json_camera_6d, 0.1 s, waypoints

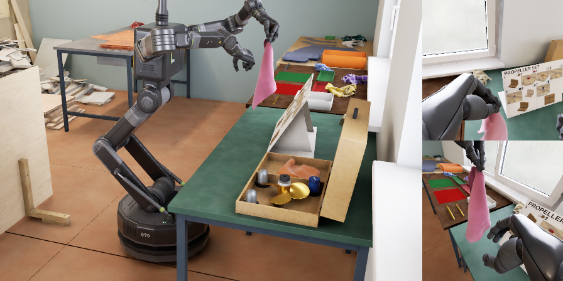R 142 -336 2200, -8 63 77, 95 -19 25, 30, tips 15 24 124, 23 69 126, 6 69 125, -10 40 66, -21 39 60. L 285 -493 2310, -14 96 -23, -98 -9 19, 0, tips 14 -43 125, 23 -47 125, 4 -49 127, -10 -43 56, -22 -42 51. Base. Camera 1556, 2 -93 -36
{"right": {"position": [0.142, -0.336, 2.200], "rotation": [-0.304, -0.751, 0.586, 0.950, -0.189, 0.251], "gripper": 0.030, "thumb": [0.015, 0.024, 0.124], "index": [0.023, 0.069, 0.126], "middle": [0.006, 0.069, 0.125], "ring": [-0.010, 0.040, 0.066], "little": [-0.021, 0.039, 0.060]}, "left": {"position": [0.285, -0.493, 2.310], "rotation": [-0.159, -0.254, -0.954, -0.978, -0.092, 0.187], "gripper": 0.000, "thumb": [0.014, -0.043, 0.125], "index": [0.023, -0.047, 0.125], "middle": [0.004, -0.049, 0.127], "ring": [-0.010, -0.043, 0.056], "little": [-0.022, -0.042, 0.051]}, "base": [0.000, 0.000, 0.000]}

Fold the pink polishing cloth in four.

{"right": {"position": [0.166, -0.352, 2.203], "rotation": [-0.224, -0.858, 0.462, 0.972, -0.165, 0.166], "gripper": 0.030, "thumb": [0.015, 0.024, 0.124], "index": [0.023, 0.069, 0.126], "middle": [0.006, 0.069, 0.125], "ring": [-0.010, 0.041, 0.066], "little": [-0.021, 0.039, 0.060]}, "left": {"position": [0.285, -0.492, 2.309], "rotation": [-0.243, -0.262, -0.934, -0.950, -0.129, 0.283], "gripper": 0.000, "thumb": [0.016, -0.060, 0.119], "index": [0.021, -0.039, 0.122], "middle": [0.005, -0.039, 0.121], "ring": [-0.010, -0.043, 0.056], "little": [-0.021, -0.042, 0.051]}, "base": [0.000, 0.000, 0.000]}
